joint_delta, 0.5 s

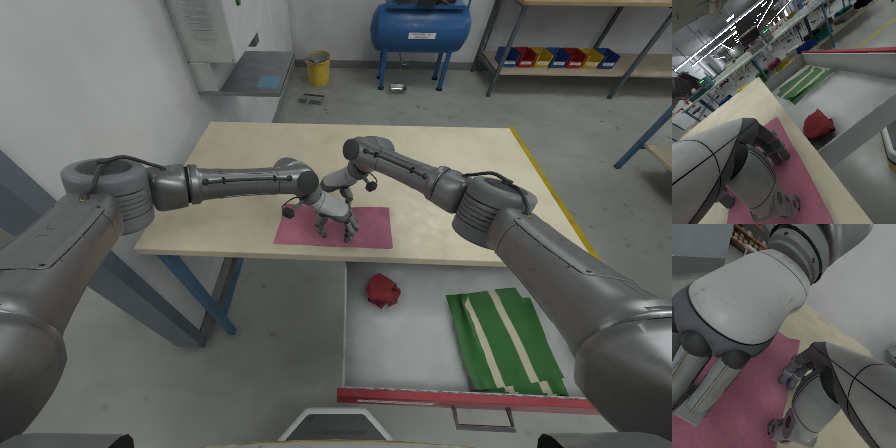R joints 64 18 -62 52 94 -56 -51, 732 5 837, -1 0 -100, 12 99 0, 49, tips 13 18 134, 25 83 135, 7 83 135, -11 85 132. L joints 67 33 -82 84 102 -43 -44, 621 1 837, -2 0 -100, 9 100 0, 49, tips 13 -18 134, 25 -83 135, 7 -84 135, -11 -84 131. Torso joints 788. Base. Head 0 50. Camera 133 1 1482, 64 0 -77, 0 -100 0

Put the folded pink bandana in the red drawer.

R500495500489500499495491t501505500i500495500m500496500r500493500 L498497500494500499497491t501495500i500504500m500505500r500506500 B500500500
